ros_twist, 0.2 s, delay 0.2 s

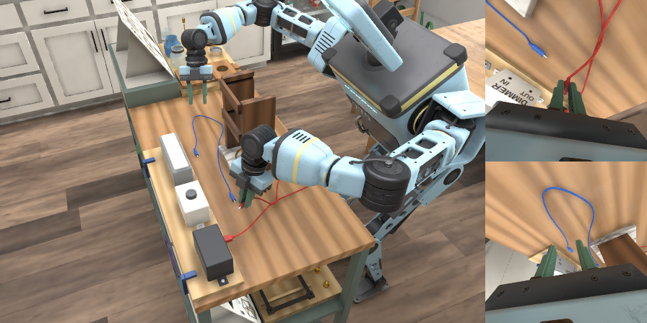R 588 -356 116, 15 38 -91, -93 38 1, 38. L 603 116 71, 19 -2 -98, -45 89 -10, 11. Base. Camera 880 822 906, -27 -69 -67, -93 38 -2

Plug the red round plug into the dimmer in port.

right_twist: {linear: {x: 0.000, y: 0.000, z: 0.000}, angular: {x: 0.00, y: 0.00, z: 0.00}}
right_gripper: {position: 0.038}
left_twist: {linear: {x: 0.062, y: -0.178, z: -0.029}, angular: {x: -0.25, y: -0.13, z: -0.68}}
left_gripper: {position: 0.000}
cmd_vel: {linear: {x: 0.000, y: 0.000}, angular: {z: 0.00}}
